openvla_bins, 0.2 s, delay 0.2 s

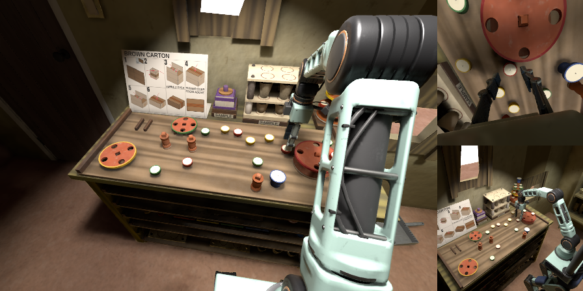R 277 -20 758, 0 71 71, -16 70 -70, 56. Base. Head 8 45. Camera 605, 0 -71 -71

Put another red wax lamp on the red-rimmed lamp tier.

129 135 134 128 128 128 103 128 128 128 128 128
